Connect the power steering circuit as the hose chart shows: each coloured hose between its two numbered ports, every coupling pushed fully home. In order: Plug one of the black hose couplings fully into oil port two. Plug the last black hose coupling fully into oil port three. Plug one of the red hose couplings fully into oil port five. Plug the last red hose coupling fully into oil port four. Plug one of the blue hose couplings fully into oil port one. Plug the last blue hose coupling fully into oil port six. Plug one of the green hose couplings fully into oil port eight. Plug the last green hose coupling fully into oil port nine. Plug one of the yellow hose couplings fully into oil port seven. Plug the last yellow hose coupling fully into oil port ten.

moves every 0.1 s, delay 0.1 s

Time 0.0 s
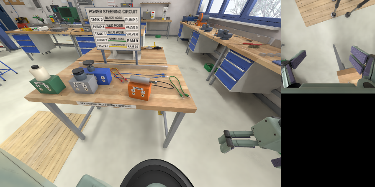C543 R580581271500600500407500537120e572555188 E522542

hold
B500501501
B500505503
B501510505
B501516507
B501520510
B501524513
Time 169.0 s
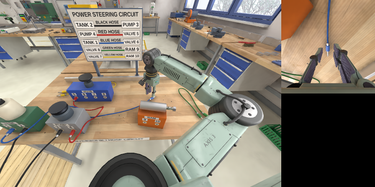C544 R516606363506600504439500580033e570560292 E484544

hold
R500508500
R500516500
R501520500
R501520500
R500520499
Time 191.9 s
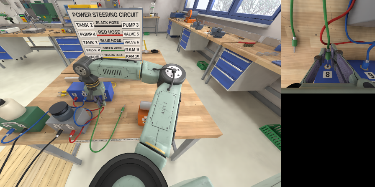C544 R440609343501600501400501497015e528553326 E484544

R500500505
R500500506
R500500506
R500500506
R500500506
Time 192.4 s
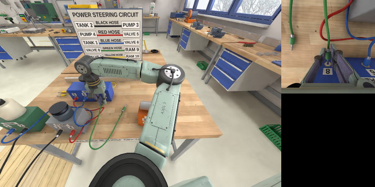C544 R440609346501600501400501497015e528553327 E484544

R500500506
R500500507
R500500507
R500500507500500500500
R500500509
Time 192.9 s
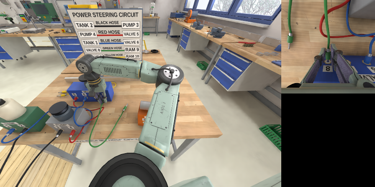C544 R440609349501600500400501497015e527554327 E484544

R500500510
R500500510
R500500509
R500500510
Re499496499
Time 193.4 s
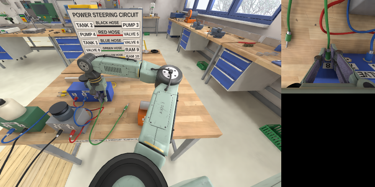C544 R440608352501600499400501497015e526555328 E484544

hold
hold
hold
R500500504
R500500502502500500518
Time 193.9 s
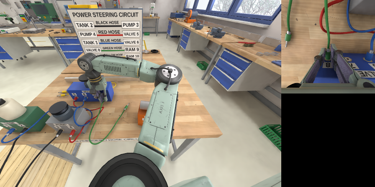C544 R440608352501600499400501497015e526554328 E484544

R500500501
hold
hold
hold
hold
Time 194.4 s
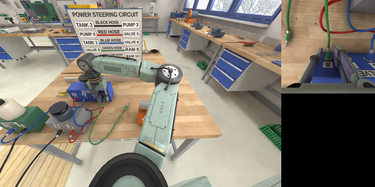C544 R440608352501600500400501497033e526553327 E484544

R500499500
R500490498
R502480495
R509471494501500500500
R518467495501499500500e515484488
R526468496501498500500e521485485
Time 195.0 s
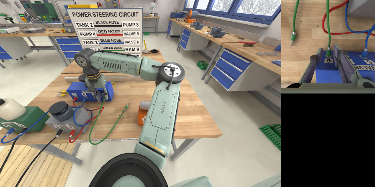C544 R441601350501600501400501496033e528550326 E484544

R530473497501498500500e525490484
R530485498501498500500e525497485
R528497498501498500500e524502486
R530511498501497500500e527509486
R534520498502497500500
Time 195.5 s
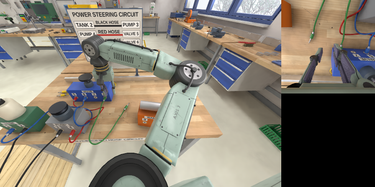C544 R456590349500600504400500493033e540546318 E484544

R536525498502498500500
R535526498501498500500
R528521498501498500500
R521515498501498499500
R512509499
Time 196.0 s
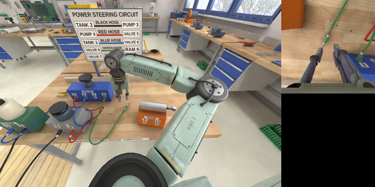C544 R474602348499600507401500488033e556556308 E484544

hold
R500500500500500500500
hold
hold
B500502498
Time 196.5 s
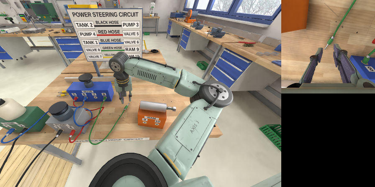C544 R477604347500600507401500487033e559558306 E484544

B500506495
B500511490
B500516486
B500520483
B500524480
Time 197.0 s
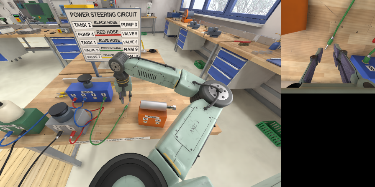C544 R477604347500600507401500487033e559558307 E484544

B500527476
B501531472
B501534470
B501537468
B501538467
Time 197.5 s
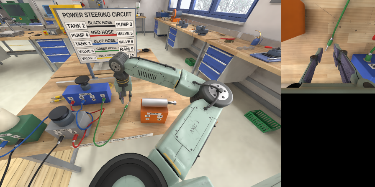C544 R477604347499600507401500487033e559558307 E484544

B501541464
B501543461
B501543462
B501543462
B501544461
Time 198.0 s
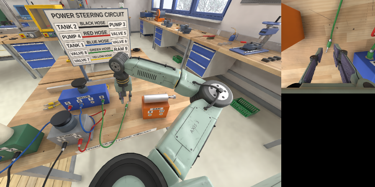C544 R477604347499600507401500487033e559558308 E484544

B501544462
B502543462
B502541464
B501540465
B500537468
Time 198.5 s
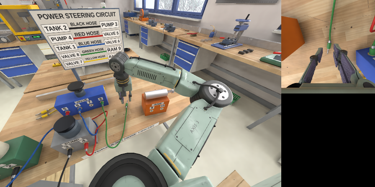C544 R477604347499600507401500487033e559558308 E484544

B500534470
B501531472
B501528475
B500524479
B500521482
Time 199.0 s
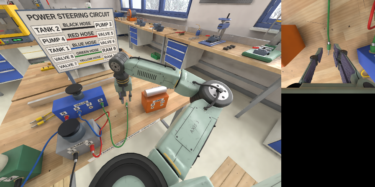C544 R477604347500600507401500487033e559558307 E484544

B500517485
B500512489
B500507493
hold
hold
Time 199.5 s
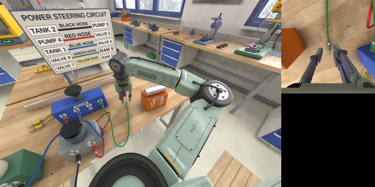C544 R477604347500600507401501487033e559558307 E484544

hold
hold
R498510501
R496519502
R496525502
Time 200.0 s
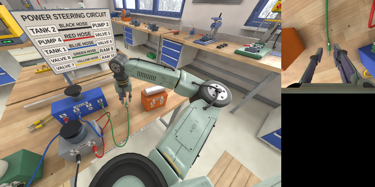C544 R476607348500600507401501487033e559558307 E484544

R499524501500500501500
R500521500
R500518500e501507500
R500511500
hold
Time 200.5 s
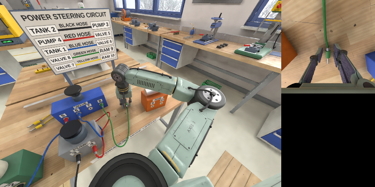C544 R476618348499600507401500487033e559565308 E484544

hold
R500501500500500499467
hold
hold
hold
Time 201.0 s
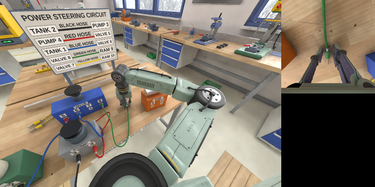C544 R476618348499600507401500487026e559565308 E484544

hold
R500501500
hold
hold
R500499500
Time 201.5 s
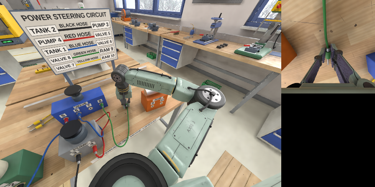C544 R476618348499600507401500487014e559565308 E484544

R500490500
R501479498500499500500
R506473491
R512474483499498500500
R516481478499497500500e515493481
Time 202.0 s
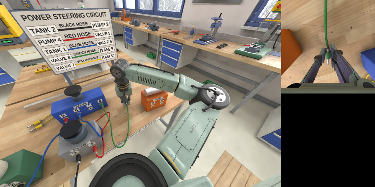C544 R477609345499600507401500486014e560562307 E484544

R517490475499496500500e517496478
R521496470499496500500e520501473
R525499465499495500500e523508468
R530500465499494500500e524512463
R532500467498495499500e524500455
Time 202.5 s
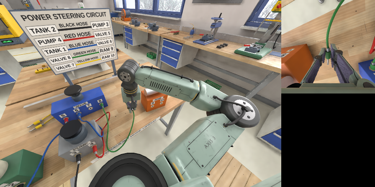C544 R489605330498600507402500478014e570561293 E484544

R535501471498495499500e523494447
R538500474498494500500e520504446
R541500478498494500500e517505443
R542500484499495499500e512501444
R541500496499495499500e506498456
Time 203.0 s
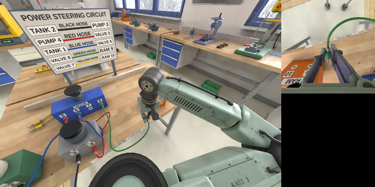C544 R509605316498600505405499468014e582563264 E484544

R540501508499495499500e502493467
R531504514499496499500e500494484
R521507515500497499500e500499495
R508509513
R500510510
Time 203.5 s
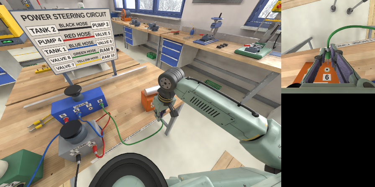C544 R525607320498600503408500462014e583562250 E484544

R497507506
R498503503
hold
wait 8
R500500501500499500500
R499499503
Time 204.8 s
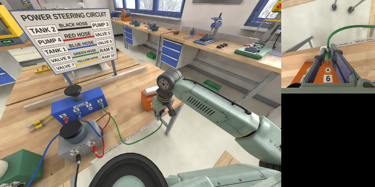C544 R524610322499600504408500462014e583563253 E484544

R498498505501499501500
R498497505
R498497505501499500500
R498498506
R498500506
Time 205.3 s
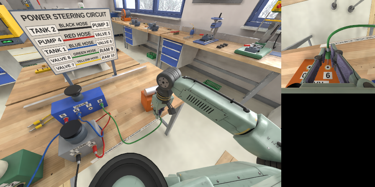C544 R523609325498600505408500460014e583563254 E484544

R498500505
R497500505
R497500505
R498500505
R498500505
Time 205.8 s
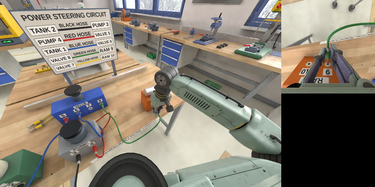C544 R522609328498600505408500460014e583563258 E484544

R498500505
R498500505
R497501506
R497501507
R497501506
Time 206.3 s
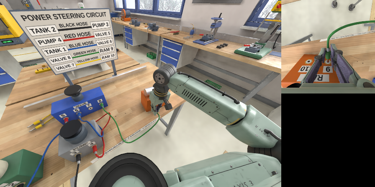C544 R521609330498600505408500460014e582563261 E484544

R497500506
R497500507
R497501509
R496501509e499497505
R496501508
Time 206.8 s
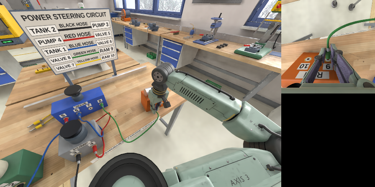C544 R520609333498600504408500460014e582562265 E484544

R497500508
hold
R498500506
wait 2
E509500
E533500
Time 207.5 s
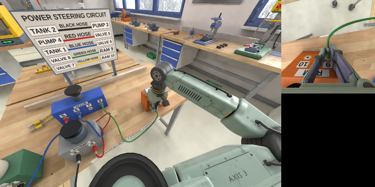C544 R519609334499600503408500460014e581561267 E484544

E566500
R498500506502500501500 E596500
E613500
E611500
E590500
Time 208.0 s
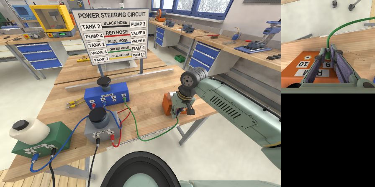C544 R554609321500600504400500493014e589561236 E504544

E556500
hold
hold
hold
hold
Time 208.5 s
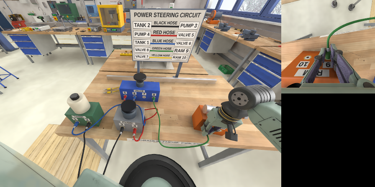C544 R580609299501600504403500525014e586561208 E522544

hold
hold
R501500503
R500500501502500500518
R500500500
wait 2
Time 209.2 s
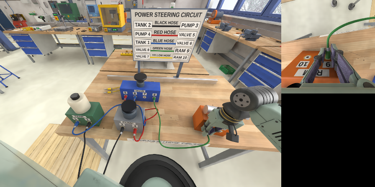C544 R580609299501600505403499525020e586562207 E522544

hold
hold
R500498499
R499488497
R497476495
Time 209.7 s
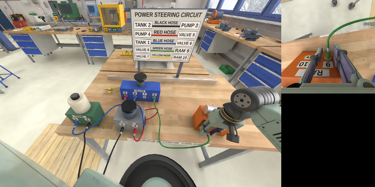C544 R580608298501600505403499525033e586562206 E522544

R493465498500498500500e496480502
R487459504500495500500
R477459512500490500500
R469465519500487500500
R462473524500484500500e507480534
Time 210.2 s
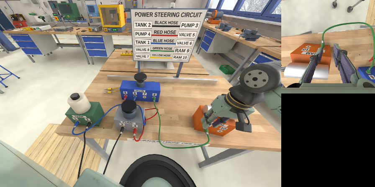C544 R572588301501600506401500515033e585553210 E522544

R458482527500483500500e506480538
R456488528500482501500e506484542
R455490528500481501500e505487546
R456491528500481501500e503488547
R456492528500482501500e500488548
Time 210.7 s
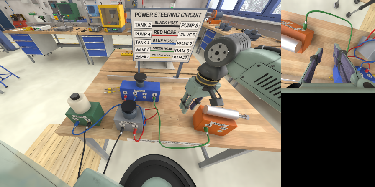C544 R549580315499600505402500482033e588543231 E522544

R455492528501482501500e497490550
R455491528501481500500e493489550
R457491528501481500500e490491551
R456491528501482501500e491503559
R455492529500481501500e487506561
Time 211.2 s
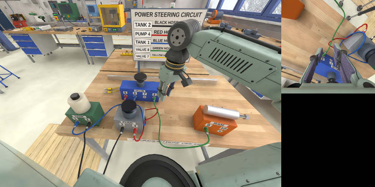C544 R525575330497600505414500449033e585536258 E522544

R456493528500482501500e481500554
R455491527501482500500e476494548
R455491528501481500500e472493546
R455491528501481500500e469495544
R457492528501482501500e468496540
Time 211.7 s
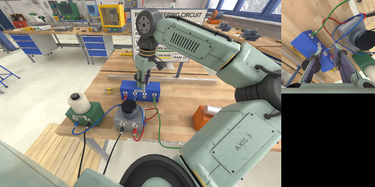C544 R501570345495600503436499423033e574535288 E522544

R462494524501484501500e471498533
R468498520501487501500e474500527
R470505519501487500500e477504525
R468513521501486500500e475508527
R464521523501485501500e473512529
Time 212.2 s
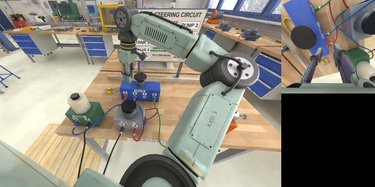C544 R482570357494600502460499408033e558535306 E522544

R462525524501484501500e470515529
R461526525501484500500e468516528
R463526524501485500500e467516525
R468523520501487501500e472514520
R473520517501488501500e475513516
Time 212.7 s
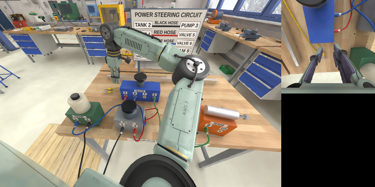C544 R462582370494600500488499401033e541542321 E522544

R475523517501489501500e477514514
R474529517501489501500
R472534518501488500500
R473535517501489500500
R482529511501493500500
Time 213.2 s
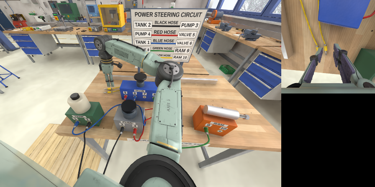C544 R447597379493600499510499400033e527551330 E522544

R492521505501497501500e495510504
R499512502e501503501
R501505501500500500500
R500501500
hold
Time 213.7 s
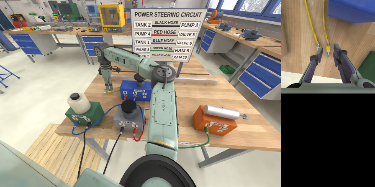C544 R444605381493600499515500401033e522556332 E522544

hold
hold
R499509500
R497517499500501501500
R497522499
R499522499
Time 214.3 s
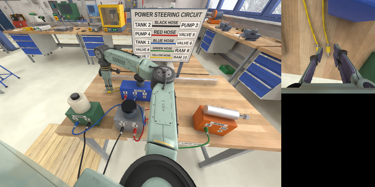C544 R443609381493600499514500401033e522558332 E522544

R499520499e502507501
R500516500501500500468
R500509500
R500503500500500500500
hold
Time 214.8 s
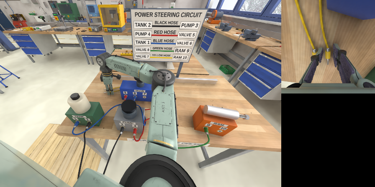C544 R442618381493600499514500401026e523562333 E522544

hold
hold
hold
hold
R500499500
